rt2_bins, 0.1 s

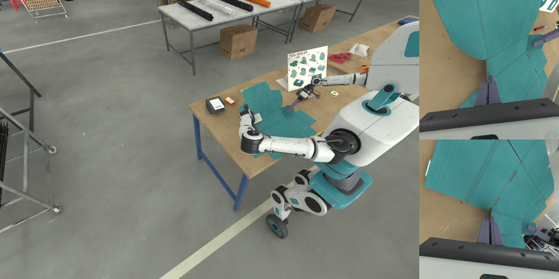R 498 -169 828, 8 58 -81, -40 76 51, 2. L 497 149 828, 8 -58 -81, -39 -77 51, 2. Base. Camera -32 857 1721, 53 -33 -78, -53 -85 -1

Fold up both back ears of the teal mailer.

0 128 127 128 136 118 136 255 128 130 127 120 118 121 255 128 128 128
